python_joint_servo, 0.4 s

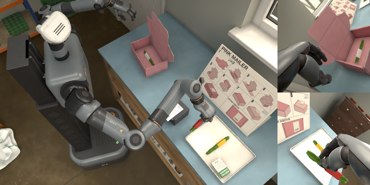R joints 45 51 -39 92 30 -100 89, 655 -335 139, -1 1 -100, 55 -83 -2, 0, tips 16 42 123, 24 56 124, 6 55 125, -14 43 56. L joints -42 65 47 142 81 -55 -4, 423 384 223, 25 0 -97, -88 42 -22, 38, tips 17 -20 123, 26 -74 125, 6 -74 124, -13 -40 67. Torso joints 566. Base. Camera 279 -788 1288, 6 51 -86, 97 -24 -7
right.servo_j([0.779, 0.892, -0.687, 1.612, 0.529, -1.739, 1.557])
right.gripper.move(0.000)
right.move_thumb(0.016, 0.042, 0.123)
right.move_index(0.024, 0.056, 0.124)
right.move_middle(0.006, 0.055, 0.125)
right.move_ring(-0.014, 0.043, 0.056)
left.servo_j([-0.737, 1.127, 0.815, 2.474, 1.416, -0.955, -0.072])
left.gripper.move(0.038)
left.move_thumb(0.017, -0.020, 0.123)
left.move_index(0.026, -0.074, 0.125)
left.move_middle(0.006, -0.074, 0.124)
left.move_ring(-0.013, -0.040, 0.067)
torso.move(0.566)
base.move(0.000, 0.000, 0.000)

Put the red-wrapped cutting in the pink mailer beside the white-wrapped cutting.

right.servo_j([0.730, 0.865, -0.720, 1.921, 0.557, -1.809, 1.523])
right.move_thumb(0.023, 0.078, 0.103)
right.move_index(0.023, 0.037, 0.116)
right.move_middle(0.006, 0.035, 0.113)
right.move_ring(-0.013, 0.042, 0.057)
left.servo_j([-0.737, 1.127, 0.816, 2.474, 1.417, -0.956, -0.072])
left.move_thumb(0.016, -0.020, 0.123)
